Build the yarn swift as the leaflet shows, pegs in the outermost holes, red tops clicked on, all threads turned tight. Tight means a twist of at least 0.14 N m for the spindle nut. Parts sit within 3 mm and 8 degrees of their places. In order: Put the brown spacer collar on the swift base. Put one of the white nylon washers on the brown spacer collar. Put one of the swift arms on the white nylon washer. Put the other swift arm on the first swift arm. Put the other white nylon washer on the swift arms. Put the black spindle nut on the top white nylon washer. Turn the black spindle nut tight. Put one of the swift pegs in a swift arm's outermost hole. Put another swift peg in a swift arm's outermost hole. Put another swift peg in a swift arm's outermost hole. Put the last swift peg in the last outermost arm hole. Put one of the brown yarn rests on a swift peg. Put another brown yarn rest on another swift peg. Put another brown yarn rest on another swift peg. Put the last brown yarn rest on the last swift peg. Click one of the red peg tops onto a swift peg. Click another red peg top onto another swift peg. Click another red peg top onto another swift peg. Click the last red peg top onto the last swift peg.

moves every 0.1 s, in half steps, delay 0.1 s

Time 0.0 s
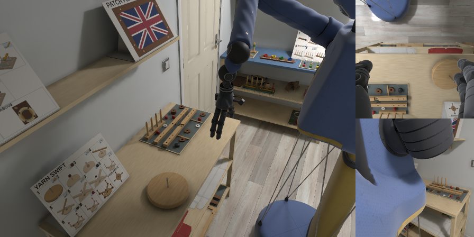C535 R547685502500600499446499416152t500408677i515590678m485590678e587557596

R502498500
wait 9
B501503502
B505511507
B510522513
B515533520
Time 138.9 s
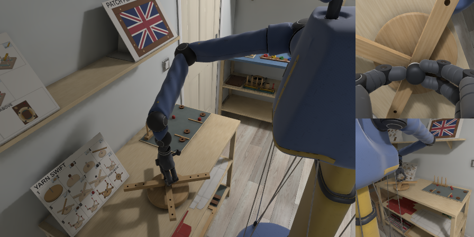C535 R476750478500600500530500405021t500476658i515517659m485521660e508628574

R503498492501604502500e513540505
R503498492500602500500
R503498492500600500500
R504500494503602501500
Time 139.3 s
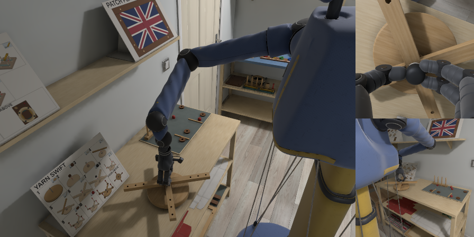C535 R476750477500600499449500414020t500476657i515517659m485521660e511636575

R504500494503602501500e510530498
R504498494501600502500
R505498496501594502500
R503498497500564500500
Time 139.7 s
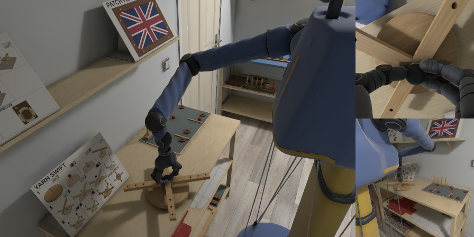C535 R476750477500600500405500469020t500477657i515517660m485522660e514643575

R503498497500526500500
hold
hold
Rt500511495i500490496m500489495e494488496
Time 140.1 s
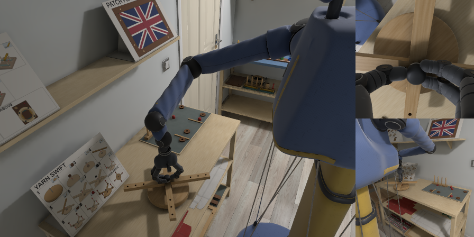C535 R476750477500600499402500480020t500477657i515518660m485522660e514644575

Rt500504498i500496498m500496498e489478496
R503498497500498500500t500499500i500501500m500501500e488472497
R504500498500494500500t500498500i500502500m500502500e492482497
R504500498500488500500t500497500i500503500m500502500e499500498
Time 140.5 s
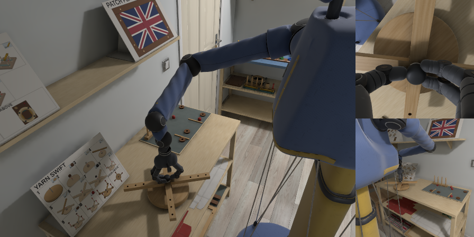C535 R476750477500600500402500479024t500475658i515520660m485524660e512639575

R503500497500476500500t500496500i500503500m500503500
R501498497500446500500t500495500i500508500m500504500
R501496497500416500500t500497501i500508500m500504500
R501496497500404500500i500506500
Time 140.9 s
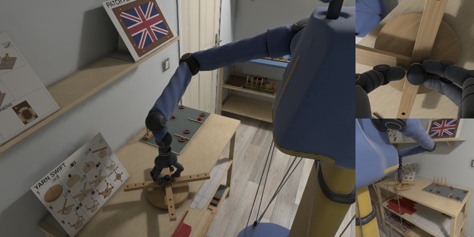C535 R477750477500600500417500445034t500471658i515526660m485528660e511637575

R501498497500400500500i500502500m500500499
R499498498500400500500m500499500
R501498497499400498500i500499500e487462495
R501496497499400498500
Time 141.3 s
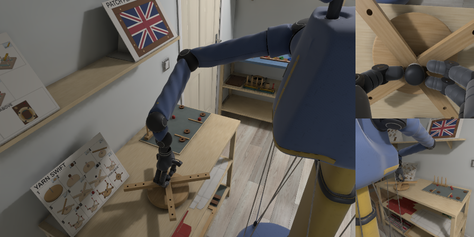C535 R477750477500600500474500403036t500471659i515529660m485529660e509630573

R499496498500398500500
R501498497500396500500e487458490
R501496497499396498500
R499496498499396498500
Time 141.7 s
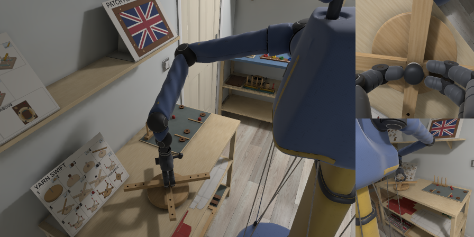C535 R477750477500600500539500408035t500470659i515528660m485528660e506621571

R499498498499396498500
R501496497500396500500e488456481
R501496497500394500500
R501496497498394501500e488450481
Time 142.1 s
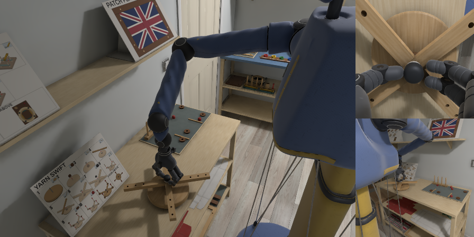C535 R476750477500600500595500469036t500470659i515528660m485528660e503612567

R501498497499394498500
R501496497499396498500
R500496496499394498500
R502498499500394500500e491448469
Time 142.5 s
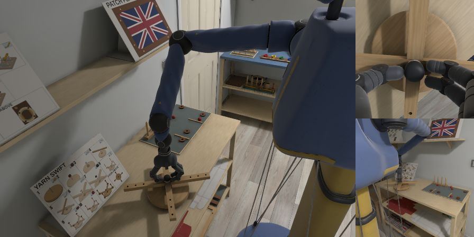C535 R476750477500600500590500544035t500470659i515528660m485528660e501602562

R501498497500392500500
R499496498500400500500t500505500i500495500m500495500
R501498497499436498500
R502496499499472498500i500495500m500495500
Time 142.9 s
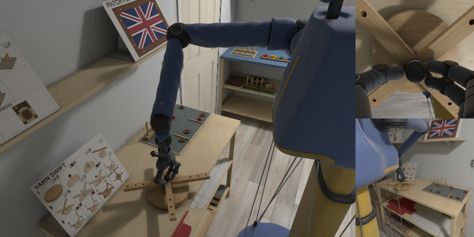C535 R476750476500600500544500590029t500474659i515525660m485525660e499593556

R502498499500492500500t500503500i500495500m500495500
R502498499500496500500t500498500i500501500m500495500e505534526
Ri500501500m500495500
R502498499500508500500t500500499i500499499m500500499
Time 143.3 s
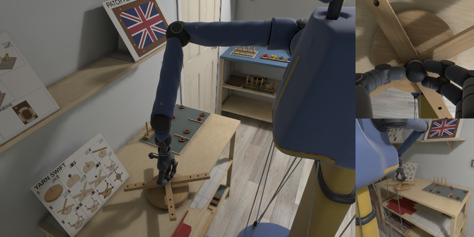C535 R476750477500600500540500592026t500474659i515524660m485521660e500597559

R500494496501546502500t500507497i500493498m500497498
R503500497501584502500t500511495i500490496m500493496
R504500498500604500500t500508496i500493497m500493497
R504500498500608500500t500509496i500491496m500493497
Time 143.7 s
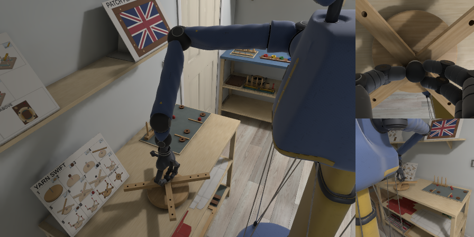C535 R476750477500600500572500569023t500475658i515522660m485520659e501604564

R503500497500608500500t500511495i500490496m500492496e511552521
R505500496501608502500t500512494i500489496m500491496
R505500496501602502500t500514493i500488495m500489495
R505500498501596502500t500515492i500487494
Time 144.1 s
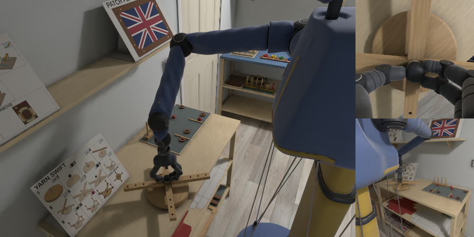C535 R476750477500600500600500498022t500475658i515521659m485519659e504614569

R505498498501590502500i500489495e507522510
R505498498503592501500
R505498498503598501500
R507498497501602502500e513542514
